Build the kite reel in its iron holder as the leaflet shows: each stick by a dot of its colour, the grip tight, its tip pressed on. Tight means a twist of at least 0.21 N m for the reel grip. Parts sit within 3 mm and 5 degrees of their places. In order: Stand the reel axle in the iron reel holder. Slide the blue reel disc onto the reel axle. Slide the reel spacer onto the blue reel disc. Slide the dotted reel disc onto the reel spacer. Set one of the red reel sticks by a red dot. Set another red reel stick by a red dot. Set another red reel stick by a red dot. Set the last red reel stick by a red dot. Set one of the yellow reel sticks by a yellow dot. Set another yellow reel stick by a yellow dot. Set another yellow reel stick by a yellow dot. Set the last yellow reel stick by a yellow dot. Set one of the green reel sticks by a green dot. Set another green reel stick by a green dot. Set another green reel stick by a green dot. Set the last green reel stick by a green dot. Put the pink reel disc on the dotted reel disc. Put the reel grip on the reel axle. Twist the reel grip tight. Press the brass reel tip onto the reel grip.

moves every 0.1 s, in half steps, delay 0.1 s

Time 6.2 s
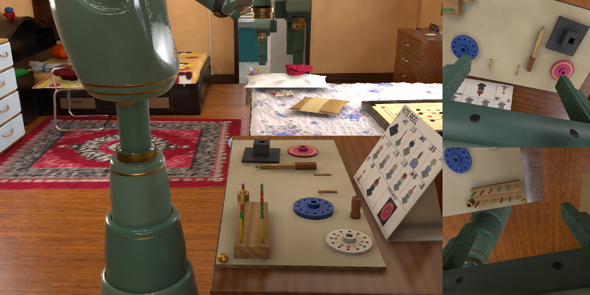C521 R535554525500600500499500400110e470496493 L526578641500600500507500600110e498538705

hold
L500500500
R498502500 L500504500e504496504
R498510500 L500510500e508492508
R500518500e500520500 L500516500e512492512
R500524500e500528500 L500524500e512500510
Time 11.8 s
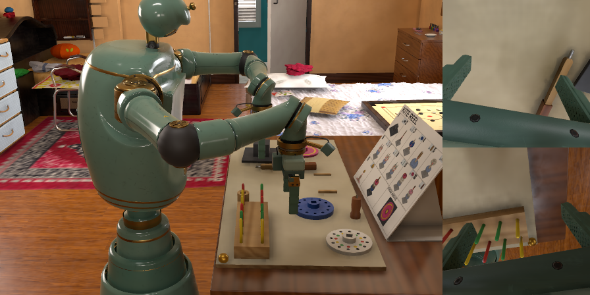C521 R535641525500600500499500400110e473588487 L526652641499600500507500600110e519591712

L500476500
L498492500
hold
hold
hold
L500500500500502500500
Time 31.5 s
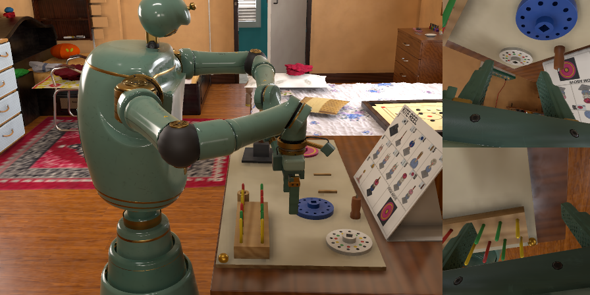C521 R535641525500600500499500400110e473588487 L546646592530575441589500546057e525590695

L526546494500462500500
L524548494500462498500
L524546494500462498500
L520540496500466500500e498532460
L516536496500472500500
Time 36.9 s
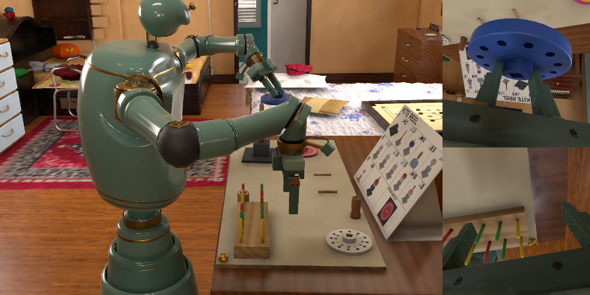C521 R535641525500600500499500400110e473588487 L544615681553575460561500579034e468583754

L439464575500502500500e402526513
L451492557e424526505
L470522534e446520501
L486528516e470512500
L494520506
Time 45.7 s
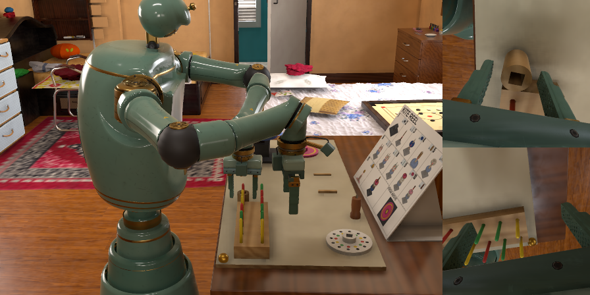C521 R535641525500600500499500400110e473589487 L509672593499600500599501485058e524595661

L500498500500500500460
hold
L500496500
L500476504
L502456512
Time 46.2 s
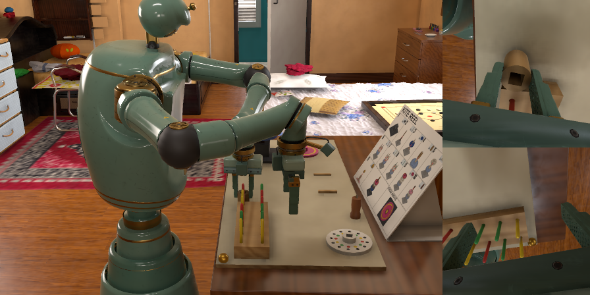C521 R535641525500600500499500400110e473589487 L509671593499600500599501485034e524595661

L514446540
L527448570
L533448586
L535450590
L535450590
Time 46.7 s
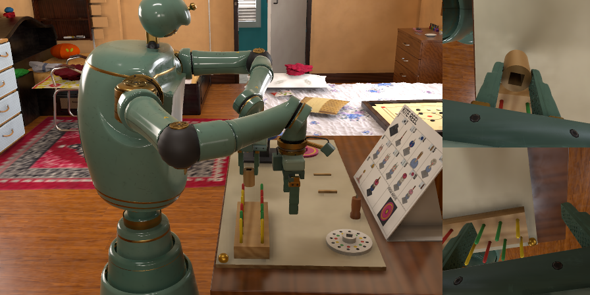C521 R535641525500600500499500400110e473589487 L515657608500600499599500485034e527585675

L535450590
L535448590e481474598
L533450590
L533450592
L535450590
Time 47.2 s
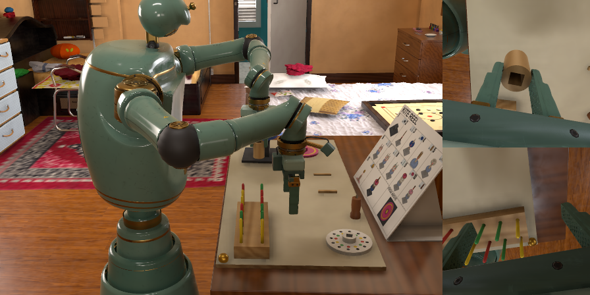C521 R535641525500600500499500400110e473589487 L524644632499600499599501485034e523577702

L533448592
L529448592
L525448594500498500500
L519448594
L513448596
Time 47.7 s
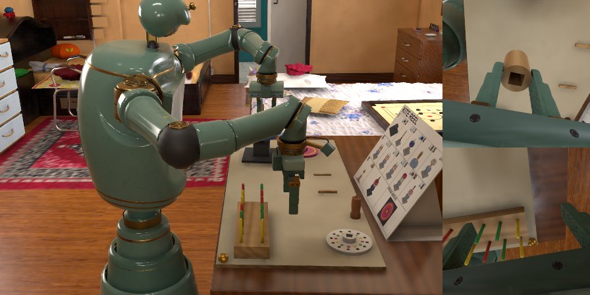C521 R535641525500600500499500400110e473589487 L532630657499600499599501486034e511571724

L507448596
L499450596
L495450596502500502500
L493452596
L493456592
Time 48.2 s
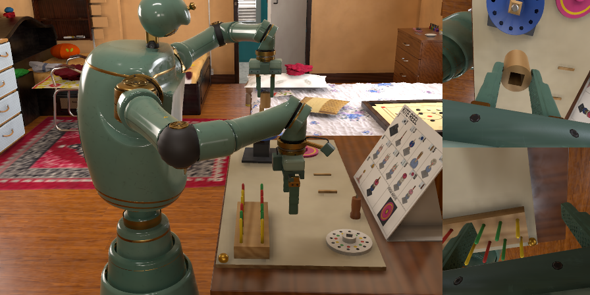C521 R535641525500600500499500400110e473589487 L533616682499600498599501486034e494569740

L493464578
L495478558
L496496532
L498506512
L500508504
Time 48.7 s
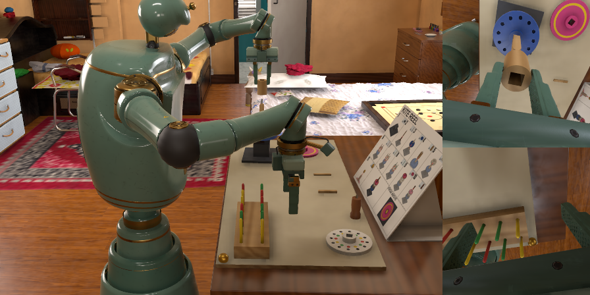C521 R535641525500600500499500400110e473589487 L532610697499600499599501486034e483571748

hold
hold
L498500500
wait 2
L498510498
L498520498
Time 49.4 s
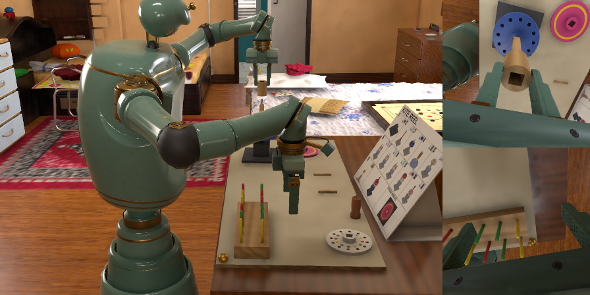C521 R535641525500600500499500400110e473589487 L532612698499600499599501486034e482572748

L498526498
L498528500
L500526500
L500522500
L498518500
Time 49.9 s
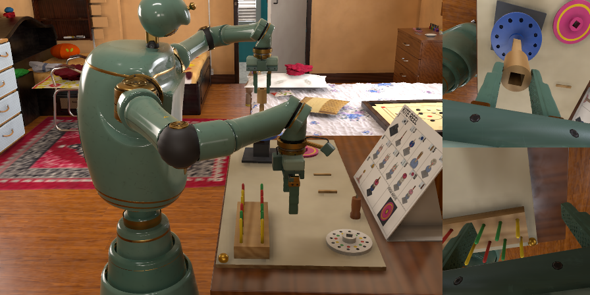C521 R535641525500600500499500400110e473589487 L532619697498600499599502486034e482574748

L498514500
L498518500
L500528500
L500542500
L498552500
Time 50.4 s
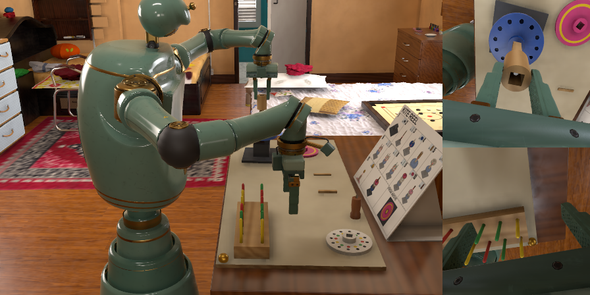C521 R535641525500600500499500400110e473589487 L532625697498600499599501486034e482577749

L498556500
L498556500
L500550500
L500542500
L498530500
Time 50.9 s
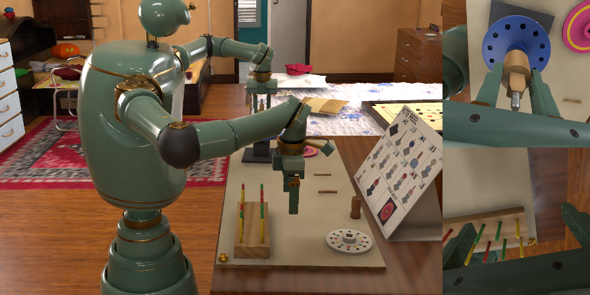C521 R535641525500600500499500400110e473589487 L532640697498600499599502486034e482582749

L498518500
hold
hold
hold
L500502500500500500518
hold
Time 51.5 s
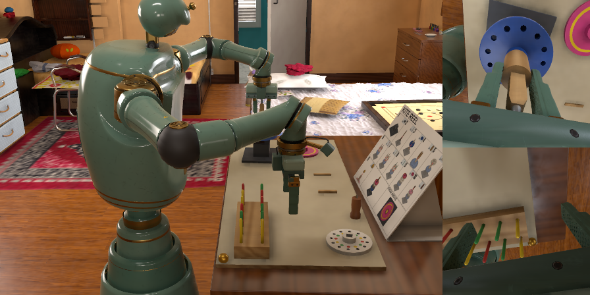C521 R535641525500600500499500400110e473589487 L531643697499600500599501486034e482583749

hold
hold
R500498500500500500494 L498496500
R512494504500496500500 L498478500
R528494510500490500485 L500456500
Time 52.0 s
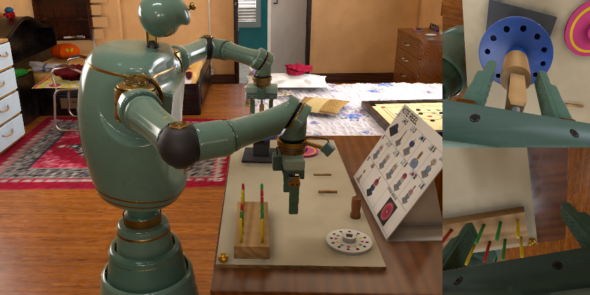C521 R535641525500600500499500400104e473589487 L531644697499600500599501486052e482583749

R550516517500482498500 L500440500
R568542523500474498484 L500432500
R578556525500472500500 L500430500
R582558525500472500485 L500436498
R582558527500470498500 L498480492500502500500
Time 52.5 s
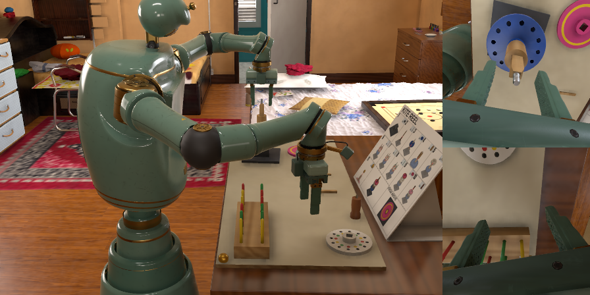C521 R550648529499600500517500401073e486594495 L531628697499600499599501486052e482579749

R580556527500470498500 L494530486500504500500e506500498
R578556527500472498500 L494564484500506500500
R574554525500474496500 L494576482500506500500
R558546519500478496500 L494568486
R538536512498486496500 L496546494500502500500
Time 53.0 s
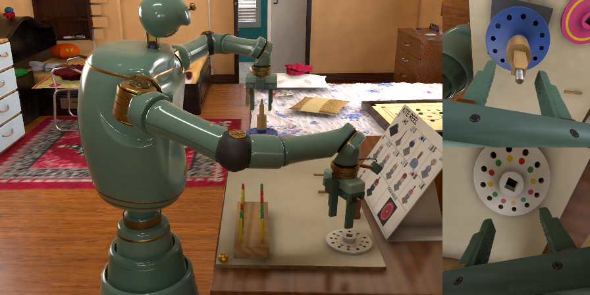C521 R571663537499600501542501409058e503603515 L531636694499600500598501482052e484580748

R520524506498492496500 L498522498
R506516502
R500510500
R500504500
R500500500500500500500
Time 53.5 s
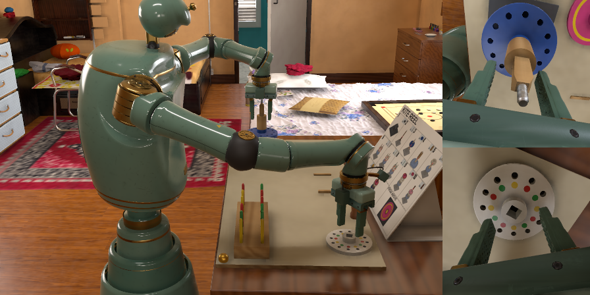C521 R577670538500600500549500413058e506606522 L530642693499600500598501481052e484582748

L498500500
hold
hold
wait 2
R500516502
R500534506
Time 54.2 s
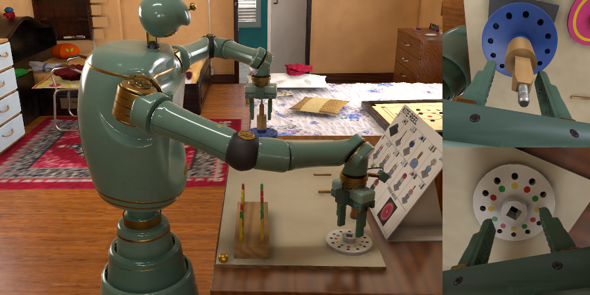C521 R577670538500600500549500413058e506606522 L530642693499600500598501481052e484582748

R500536504
R498528502
R498514500
hold
hold
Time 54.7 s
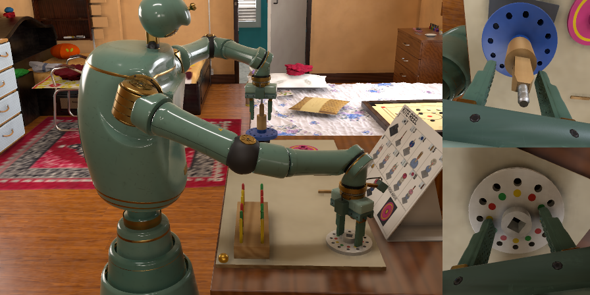C521 R577677539500600500549500413058e507610525 L530642693499600500598501481052e484582748

R500500500500500500460
R500500500500500500460
R500500500500500500460
R498500500500500500490
R498496500500500500490 L500496500
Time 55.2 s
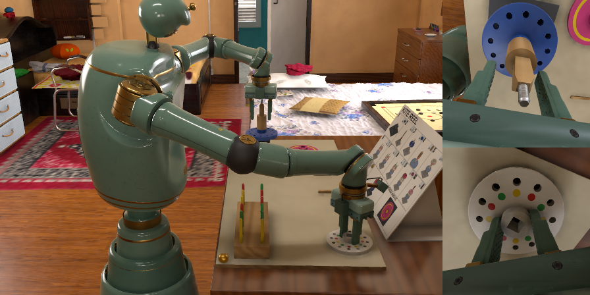C521 R577677539500600500549500413035e507610525 L530642693499600500598501481052e484582748

R498476500500500502490 L500476500
R492452502 L502454500
R470434504e481468450 L510430504
R446424507e465460428 L518414506
R432418509 L528406506
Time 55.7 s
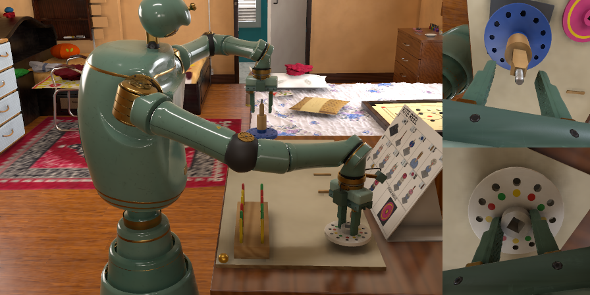C521 R574669540500600500549500413035e505606519 L531633693499600500598501481052e484579748

R430418511 L536408508
R432420511 L542408510500500498500
R436426511 L542408510
R450442507 L540412510
R466462504 L536422508
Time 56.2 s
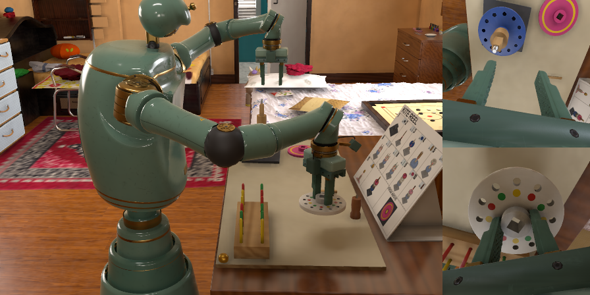C521 R557648542501600500549500413035e495595503 L541608695500600499598500481052e489569743

R482480502 L528438506
R494492502500500500500 L518458504
L510480504
hold
R498498500 L498500500
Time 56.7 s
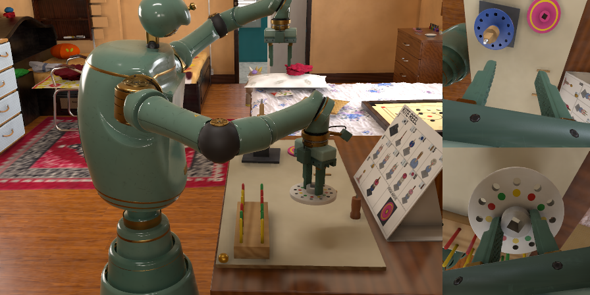C521 R552643543500600500549500413035e493592501 L548594697500600499598500481052e493561738

hold
L498498500500498500500
hold
B500502500
B500508500
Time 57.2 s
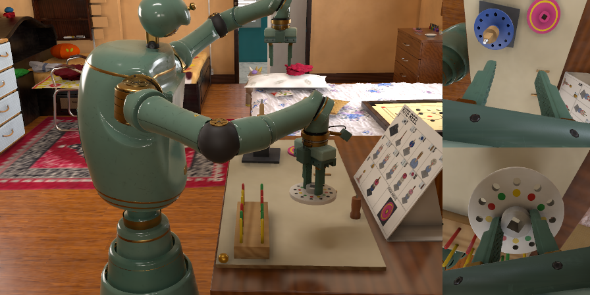C521 R552643543500600500549500413035e493592501 L548593697500600499598500482052e493561738

B500517500
B499526500
B499533500
B499541500
B499547501
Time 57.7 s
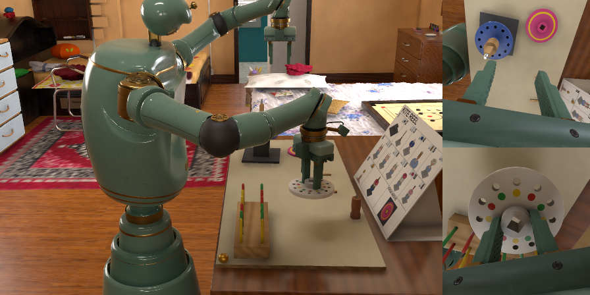C521 R552643553500600500549500413035e493592511 L549593707500600500598500482052e494561749

R500498502 B499552501
B499556500
B499558500
B499557500
B499556500
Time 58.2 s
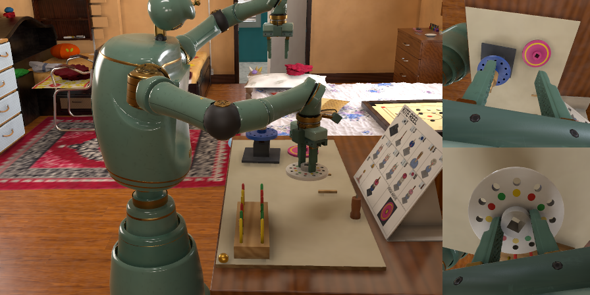C521 R554643582500600500549500413035e495592540 L550594736500600499598500482052e495561777

B499554500
B499550501
B499546501
B499539500
B500532500
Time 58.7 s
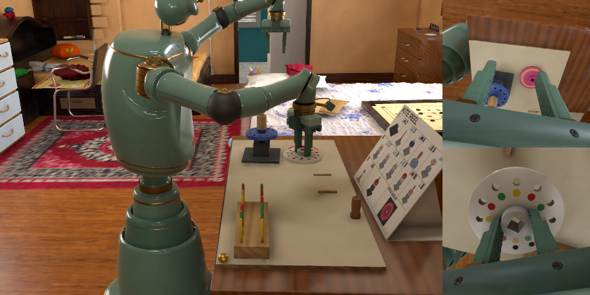C521 R556643610500600500549500413035e497592568 L552594765500600499598500483052e496561805

B500523500
B500514500
hold
hold
hold
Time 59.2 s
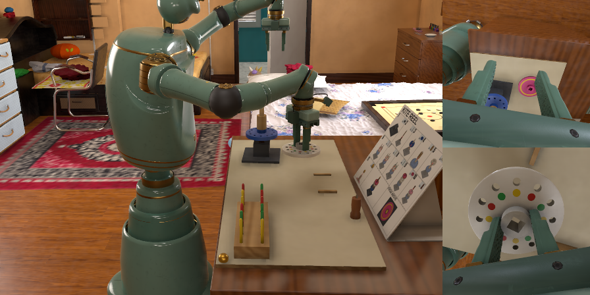C521 R557643621500600500549500413035e497592579 L552594775500600499598500482052e497561816

hold
hold
hold
hold
R496480510
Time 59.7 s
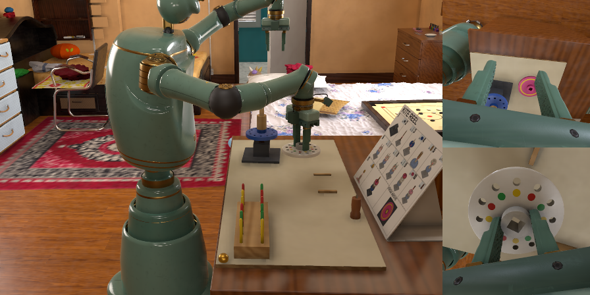C521 R557643621500600500549500413035e497592578 L552594775500600499598500482052e497561816

R490462526
R482456556500498500500
R475458580500496500500
R471460594500494500500
R469462594
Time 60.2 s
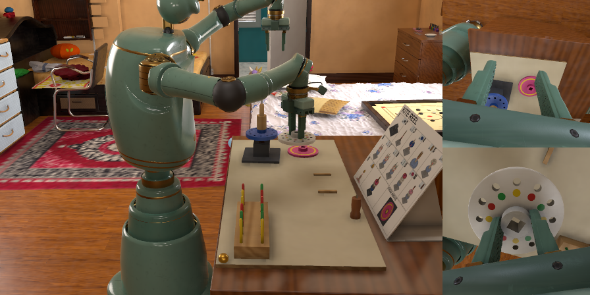C521 R553635632501600500550500414035e501587581 L552594775500600500598500482052e497561816

R469460596502496502500
R469460596502494502500
R469460596
R469462594500496500500
R469460596500496500500e531468564
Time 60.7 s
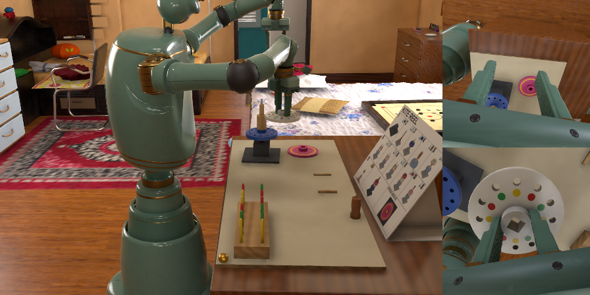C521 R545624657500600500554500416035e510577594 L552594775500600500598500482052e497561816

R469460596502496500500
R469460596502496500500
R469462594500494500500
R471464592500494500500
R473474588
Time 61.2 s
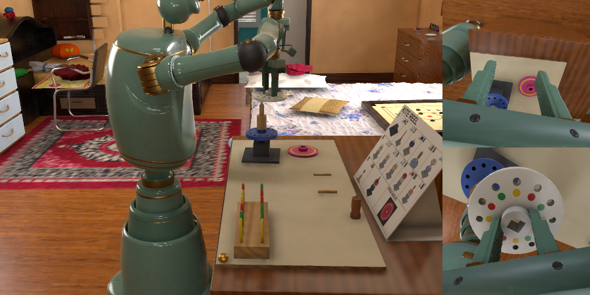C521 R536614683500600499557500418035e517566614 L552594775500600500598500482052e497561816

R479500564502498500500
R486526536502498500500
R494530512
R498518502e506522500
R500510500
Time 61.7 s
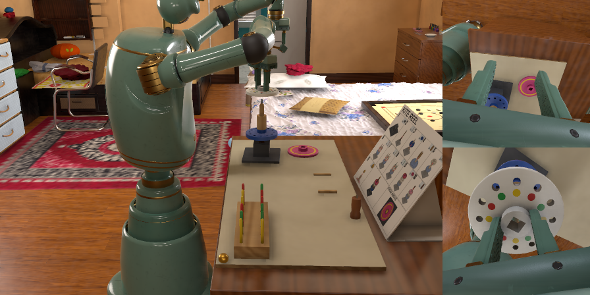C521 R532615698500600500559500419035e519565627 L552594775500600500598500482052e497561816

R500504500
hold
hold
R496510496
R494520496500502498500
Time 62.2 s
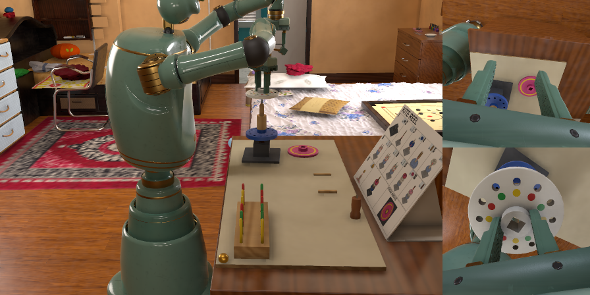C521 R532617698500600500559500419035e520567626 L552594775500600499598500482052e497561816

R496526496
R498526498
R498526500
R498522500
R498518498
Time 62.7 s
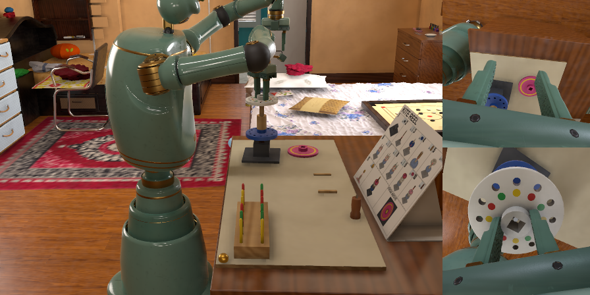C521 R531624697500600500559500419035e521571625 L552594775500600499598500482052e497561816

R500514498
R500518500
R498526500
R498534500
R498538500
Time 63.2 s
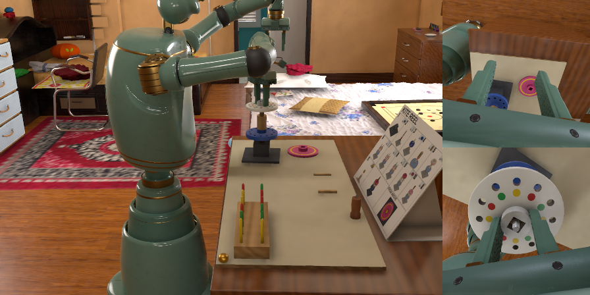C521 R531629697500600500559500419035e521575625 L552594775500600499598500482052e497561816

R498530500
R498518500
hold
R500502498
hold
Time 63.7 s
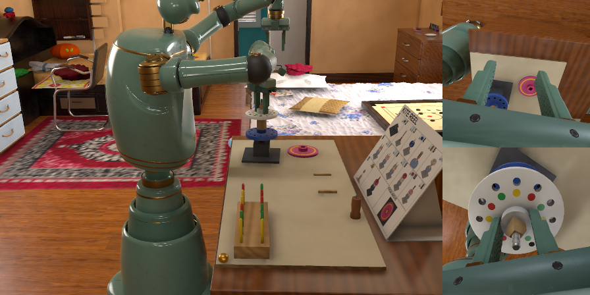C521 R531636697500600500559500419035e522580625 L552594775500600499598500482052e497561816

hold
R498502500500500500517
hold
hold
hold
